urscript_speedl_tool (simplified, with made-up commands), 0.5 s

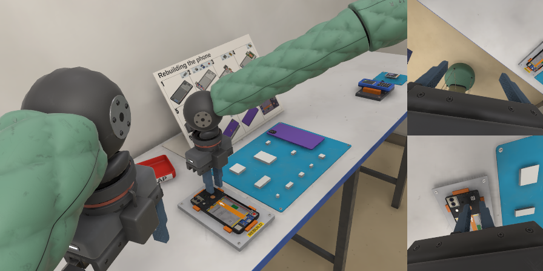R -41 526 633, 0 100 0, 73 0 69, 20. L -125 328 251, 0 100 0, 41 0 91, 110. Camera 569, -7 51 86, 99 13 0

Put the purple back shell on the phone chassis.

right: speedl(in_tool([0.000, 0.259, -0.006, -0.01, 0.00, 0.00]), a=5)
right: rq_move(53)
left: speedl(in_tool([-0.004, -0.001, -0.002, 0.00, 0.00, 0.00]), a=5)
left: rq_move(0)
